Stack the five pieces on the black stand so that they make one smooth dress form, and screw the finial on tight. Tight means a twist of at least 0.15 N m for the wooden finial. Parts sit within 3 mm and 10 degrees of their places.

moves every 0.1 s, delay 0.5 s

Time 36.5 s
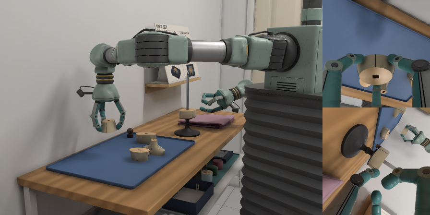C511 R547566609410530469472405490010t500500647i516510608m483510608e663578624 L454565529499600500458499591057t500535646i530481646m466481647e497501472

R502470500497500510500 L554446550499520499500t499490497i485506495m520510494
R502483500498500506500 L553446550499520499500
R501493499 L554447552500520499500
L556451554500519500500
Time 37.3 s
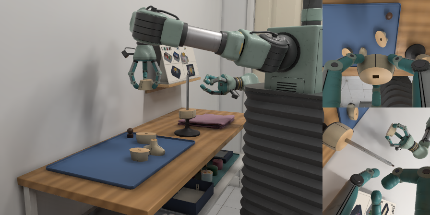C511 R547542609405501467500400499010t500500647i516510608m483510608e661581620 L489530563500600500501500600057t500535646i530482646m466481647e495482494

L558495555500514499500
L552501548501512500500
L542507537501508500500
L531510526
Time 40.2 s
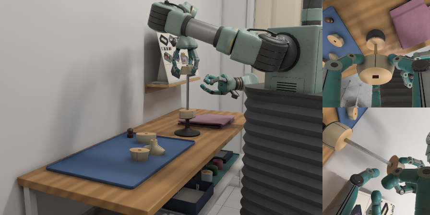C511 R547542609405500467500400499010t500500647i516510608m483510608e661581620 L528524602501600500537499593057t500534646i530481646m466480646e503474536

R485486494 L501510500
R491488496 L501507499
hold
hold
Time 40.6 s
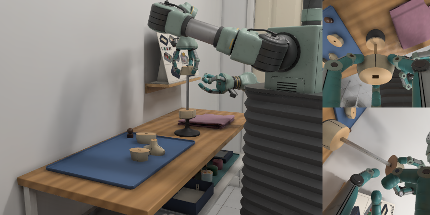C511 R544540608405500467500400499010t500500647i516510608m483510608e657581620 L528525602501600500537499593057t500534646i530481646m466480646e503475536

hold
hold
Lt500496499i492501498m510505497
Lt500499500i499500500m501500500
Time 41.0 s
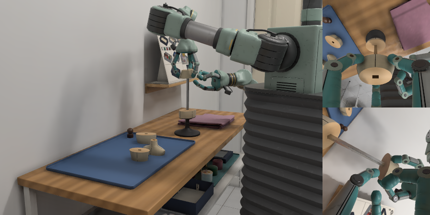C511 R538536606405500467500400499010t500500647i516510608m483510608e649579620 L528529603501600500537499593057t500534646i530481646m466480646e502477537

Lt500502500i501499500m499499500
Lt500503500i502499500m498499500
Lt500504500i503498500m498499500
Rt500501500 Lt500509500i508496500m494497500
Lm496498500
Lt500506500i506498500
hold
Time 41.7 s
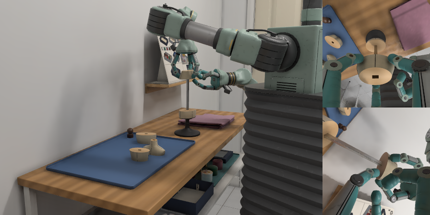C511 R538536606405500467500400499010t500500647i516510608m483510608e649579620 L528529603501600500537499593060t500535646i531481646m464479647e502477537

Lt500502501
R502503499 L502491499
R502512499500500498500 L502476500
R502521499501500497500 L496464489500500501500
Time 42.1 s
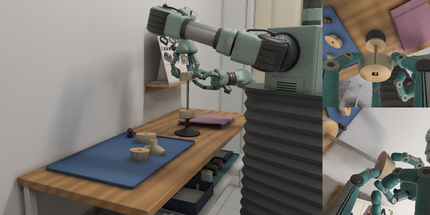C511 R538536606405500467500400499010t500500647i516510608m483510608e649579620 L528529603501600500537499593072t500543646i537478646m461477647e502477537

R503529500501500496500e512504499 L485461470
R503532500502500496500e514504499 L473469449500502501500
R502534499502500495500 L464482432500506500500
R501534499502500495500 L459497424500511500500
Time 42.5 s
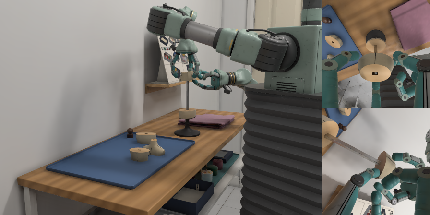C511 R538537606405500468500400499010t500500647i516510608m483510608e650579620 L528527603501600500537499593077t500547647i540477646m460477647e503476537

R500534498502500495500 L458511421500516500500
R500533499502500495500 L460524424499520500500
R501531499501500495500 L464535430499524500500
R502527499501500496500 L468545436499526500500
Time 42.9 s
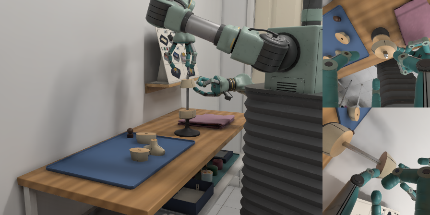C511 R539547606406505468495400498010t500500647i516510608m483510608e654581619 L521517591500600500538500592077t500547647i540477646m460477647e501470524

R503521500501500497500 L471554439499527500500
R505514501 L472560440500527500500
R507510502 L473563441500527501500
R508508502 L473563442500527501500
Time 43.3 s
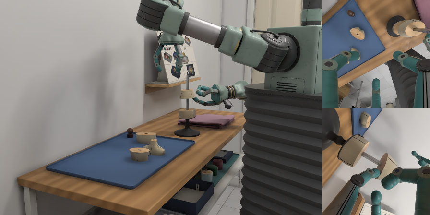C511 R538557606406510468491401496010t500500647i516510608m483510608e656582617 L509521569500600501553499585077t500547647i540477646m460477647e497473504

R509507503 L474562443500527501500
R510507503 L474560443500526500500
R510507504 L474559443500524500500
R509505502 L476554447500521500500
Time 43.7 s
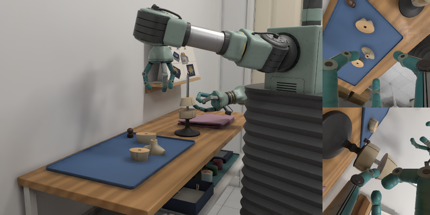C511 R539565606406514468487401495010t500500647i516510608m483510608e659583616 L498541547501600500577499563077t500547647i540477646m460477647e497488477

L479546453500518501500
L485532466500513501500
L492517480
hold
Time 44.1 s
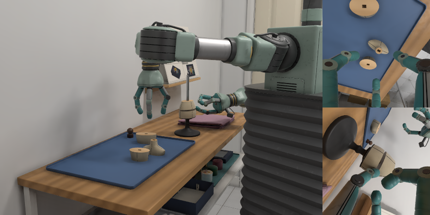C511 R541567607406514468487401494010t500500647i516510608m483510608e661584616 L491558532501600501591499542077t500547647i540477646m460477647e500497464

R501499501
Re500498504
R501499500
hold
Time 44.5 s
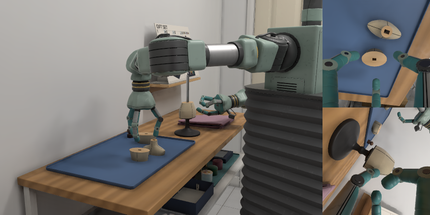C511 R543568607406514468487401495010t500500647i516510608m483510608e664584615 L484573517501600501597499524077t500547647i540477646m460477647e507505452

hold
L501498500
hold
hold
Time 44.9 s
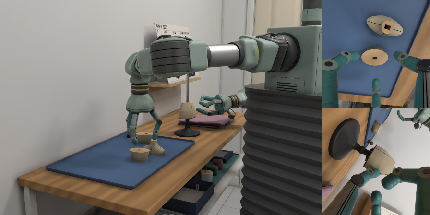C511 R543568608406514468487401495010t500500647i516510608m483510608e664584616 L483574516500600500597499523077t500547647i540477646m460477647e508505450

L501498501
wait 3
L501506500
L500515500
L499524500500501500500
L499527500
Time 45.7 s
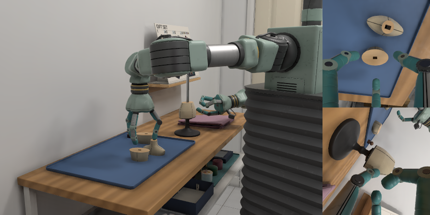C511 R543568607406514468487401495010t500500647i516510608m483510608e664584616 L483574517500600500597500523077t500547647i540477646m460477647e508505451

L500526500
L501523500
L501515500
hold
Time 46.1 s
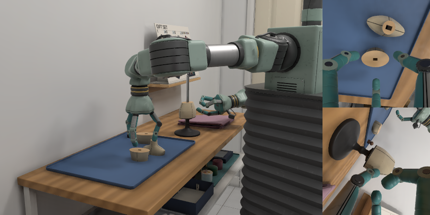C511 R543568607406514468487401495010t500500647i516510608m483510608e664584616 L483576517500600500597500523077t500547647i540477646m460477647e507505451

hold
L502499500
hold
hold
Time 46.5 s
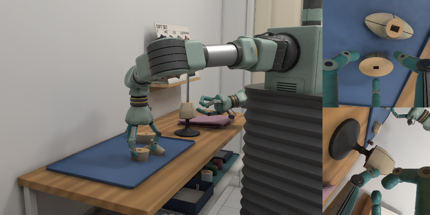C511 R543568607406514468487401495010t500500647i516510608m483510608e664584616 L483585517501600500598499522077t500547647i540477646m460477647e506506453

Lt500495500i496502500m504503500
hold
Lt500495500i496502500m504503500
Lt500495500i496502500m504502500
Lt500494500i496503500m504502500
Lt500494500i496503500m505502500
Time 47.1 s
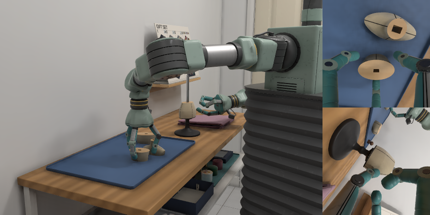C511 R543568607406514468487401495010t500500647i516510608m483510608e664584616 L483586517500600501598499522077t500547647i540477646m460477647e506506453

Lt500494500i496503500m505502500
Lt500494500i496502500m504503500
Lt500494500i496502500m504503500
Lt500494500i496502500m504503500
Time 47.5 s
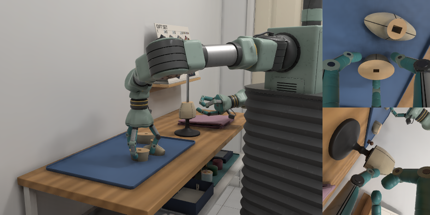C511 R543568607406514468487401495010t500500647i516510608m483510608e664584616 L483586517500600501598499522065t500540647i535480646m465480647e506506453

Lt500498500i499500500m501501500
Lt500494498i493504498m508505498
Lt500489495i487507495m515509494
Lt500486494i483510493m519511492
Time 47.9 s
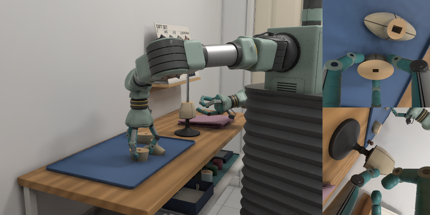C511 R543568607406514468487401495010t500500647i516510608m483510608e664584616 L483586517500600501598499522053t500533647i531483647m470482647e506506453

Lt500487495i484508494
Li484506495m518512493
Lt500490497i485502496m518512493
L501496500i485501496
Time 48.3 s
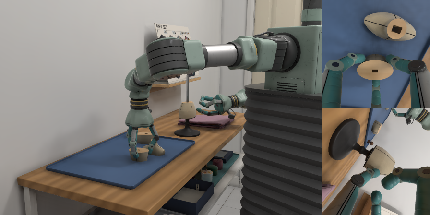C511 R543568607406514468487401495010t500500647i516510608m483510608e664584616 L483586517500600501598499522049t500530647i529484646m470482647e506506453

L501493500
L501487500i485500496m518513493
L502480501
L502472501
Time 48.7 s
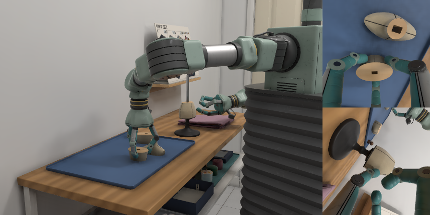C511 R543568607406514468487401495010t500500647i516510608m483510608e664584616 L483586517500600501598499522046t500528646i527488645m470481647e506506453

L502466501
L501465499
L501469499i486500496
L500478499
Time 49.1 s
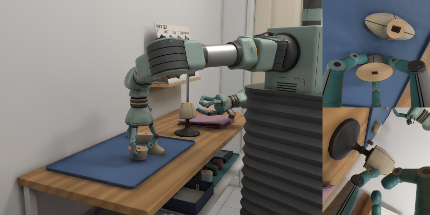C511 R543568607406514468487401495010t500500647i516510608m483510608e664584616 L483584517500600501598499522046t500527646i526487645m469482647e506506453

hold
L501494500
hold
hold
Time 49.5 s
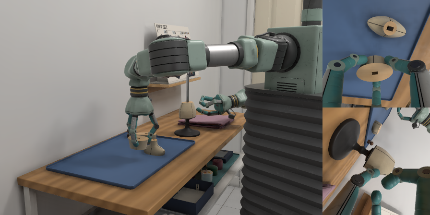C511 R543568607406514468487401495010t500500647i516510608m483510608e664584616 L483575517500600501598500522046t500527646i525486645m468482647e507505452

Lt499492497m521511492
R505493501500500501500 L503492503500498500500
R511482502499500503500 L506480509499494500500
R514470503498500505500 L511464519499490499500
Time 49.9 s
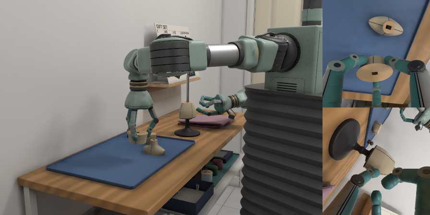C511 R543568607406514468487401495010t500500647i516510608m483510608e664584616 L482571517500600501598499522046t500527646i525485645m467482647e507505451

R512462502498500506500 L516449529499486499500e487483524
R506457500498500506500 L522440540499484499500t499493497i487500496e482475534
R500455498498500507500 L526436550499482499500e479466544
R495456496498500506500 L530437557499481498500
R493457496498500506500 L534440561499479498500
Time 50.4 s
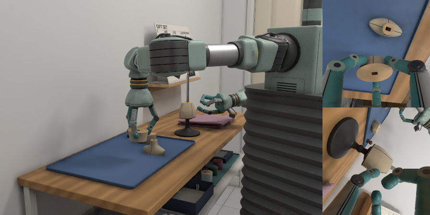C511 R545565608406512468489401495010t500500647i516510608m483510608e665583617 L484567519501600500596499526046t500527646i525485645m467482647e506504453

R494465497498500505500 L536442562499479498500
R497478498 L537443562499478499500t499493498i488500497m522510492
R500489499 L537443563499479499500
L536445566499478499500
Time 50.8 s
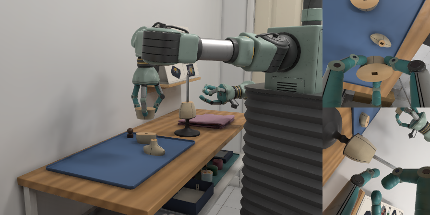C511 R545551608405505468496400498010t500500647i516510608m483510608e662582618 L490548533502600499590498544046t500527645i525485645m467482647e500495464

L536450568499479499500
L538458570499479499500
L540468572499481499500
L543479575499482498500
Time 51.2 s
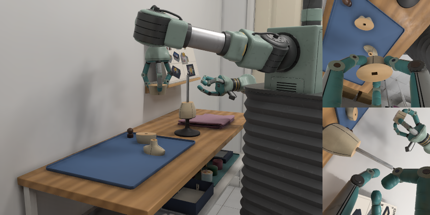C511 R543543607405501468500400499010t500500647i516510608m483510608e658581619 L499533551504600499579498561046t500527645i525484645m468482647e496486479

L542490573499483499500t499494498i486501496m522511492
L540500567499484499500
L534507554499488499500
L526512540
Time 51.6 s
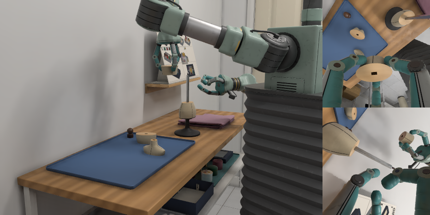C511 R543542607405500468500400499010t500500647i516510608m483510608e657581619 L512516575505600498561498579046t500526645i525484646m468481647e497472508

L517512524
L509508512501499500500
hold
hold
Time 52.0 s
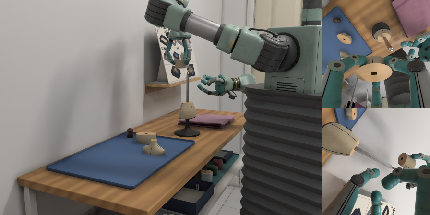C511 R543543607405500468500400499010t500500647i516510608m483510608e657582619 L523514595507600497547499588046t500526645i525484646m468481647e502470527

hold
hold
hold
hold
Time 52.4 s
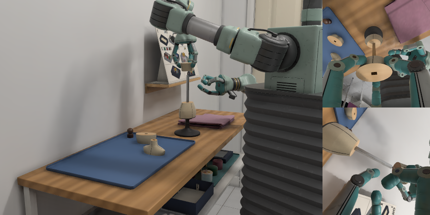C511 R544542607405500468500400500010t500500647i516510608m483510608e657582619 L528518604507600497543499590046t500526645i525484646m468481647e505472538

hold
L501499498
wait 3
L502500499500500501500t499495498m523510491
L502502498499499502500
L502505498
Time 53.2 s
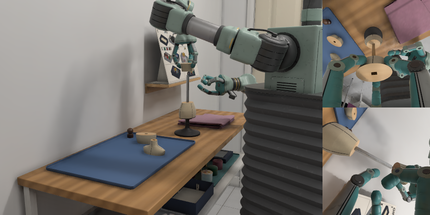C511 R544542607405500468500400499010t500500647i516510608m483510608e657582619 L528518604507600498543499590046t500526645i525484646m468481647e505472538

L502508499
L502507499
hold
hold
hold
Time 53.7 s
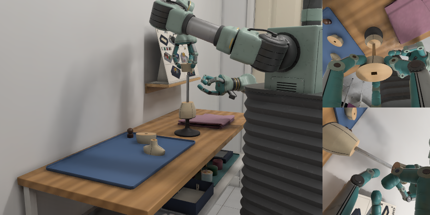C511 R544542607405500468500400499010t500500647i516510608m483510608e657582619 L528519603506600497543500590046t500527645i526484646m468481646e505472538

hold
R495495497 L501500499
R488492495 L500503499
R483488492 L500506499
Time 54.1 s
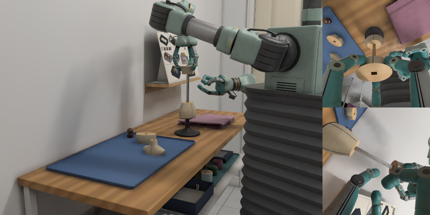C511 R544543607405500468500400499010t500500647i516510608m483510608e657582619 L528521603506600497543500590046t500527645i526484646m468481646e505473538

R481486492 L500509499
R484485493e478492504 L500510498
R487485495 L501510498
R492488497 L501508499
L501504499
R499496498
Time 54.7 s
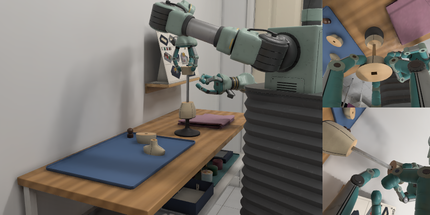C511 R541541606405500468500400500010t500500647i516510608m483510608e654581618 L528522603506600497543500590046t500527645i526484646m468481646e504474538

hold
hold
hold
hold
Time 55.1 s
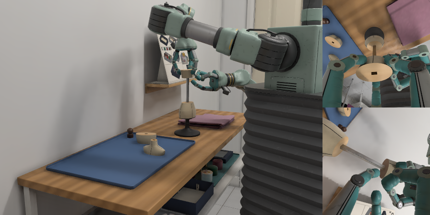C511 R536537605405500468500400499010t500500647i516510608m483510608e647579619 L528526603506600497543500590046t500527645i526485646m469481646e503477538

Lt499496499i490502497m517508495
Lt500499500i496500499m506503499
Lt500501500i500499500m499500500
Lt500502500i502498500m498499500
Lt500503500i503498500m498498500
Lt500504500i504497500m497498500
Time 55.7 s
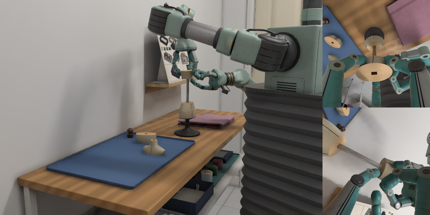C511 R535536604405500468500400499010t500500647i516510608m483510608e647579619 L528526603506600497543500591046t500527645i526485646m469481646e503477538

Lt500514500i511493500m490494499
Lt500520501i515491501m487493500
Lm491495500
Lm497498500
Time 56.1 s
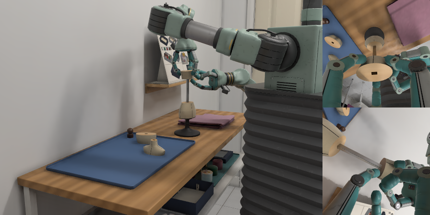C511 R535536604405500468500400499010t500500647i516510608m483510608e647579619 L528526603506600497543500591051t500529646i528484646m466481647e503477538

Lt500503500
hold
R501500499 L501496499t500501500
R502507500 L500483498
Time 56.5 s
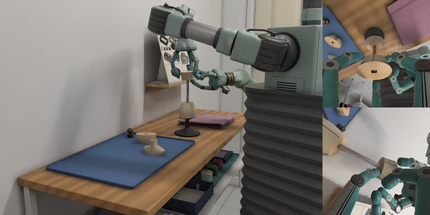C511 R535536604405500468500400499010t500500647i516510608m483510608e647579619 L528526603506600497543500591079t500545647i539477647m456475647e503477538

R502515500 L495469494501500501500
R502524499 L478466481501498501500
R502529499 L459473465501494502500
R501533498 L442487451501485502500
R500533498 L434501444500475502500
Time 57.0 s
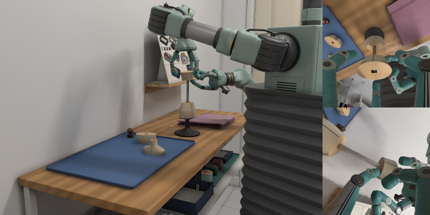C511 R535536604405500468500400499010t500500647i516510608m483510608e647579619 L528526603506600497543500590087t500551647i544474647m455474647e503477538

R499530499e511506495 L436521445500465501500
R500526499 L443540451500458501500
R503519501 L456559460500453502500
R506514501 L468572470500451502500
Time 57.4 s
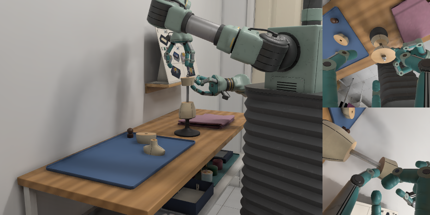C511 R536545605405500468500400499010t500500647i516510608m483510608e651582616 L518516595504600498538500593087t500551647i544474647m455474647e501471528

R508509502 L477579476499450502500
R509507502 L481582480499450502500
R509506502 L481582481499452502500
R509506502 L481580482499455502500
